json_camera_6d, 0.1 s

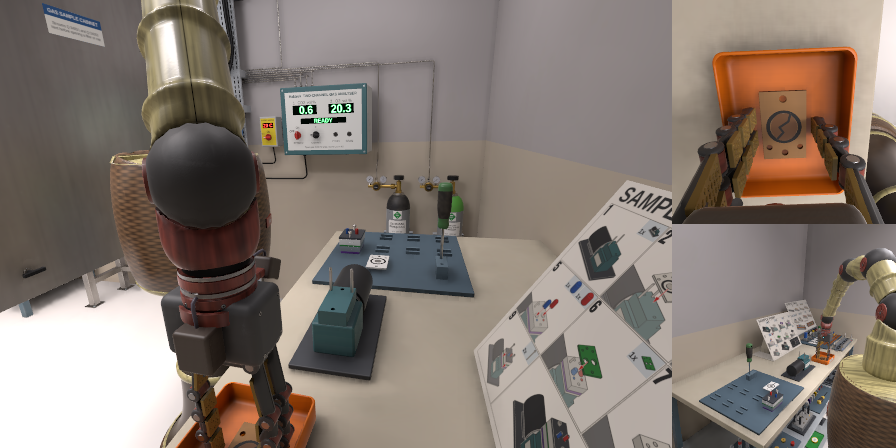R -96 228 343, 3 96 29, -97 -5 26, 57. Camera 336, -3 -96 -28
{"arm": {"position": [-0.096, 0.228, 0.343], "rotation": [-0.259, 0.285, -0.923, -0.965, -0.046, 0.256], "gripper": 0.057}}

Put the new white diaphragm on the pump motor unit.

{"arm": {"position": [-0.096, 0.221, 0.341], "rotation": [-0.259, 0.284, -0.923, -0.965, -0.046, 0.256], "gripper": 0.058}}
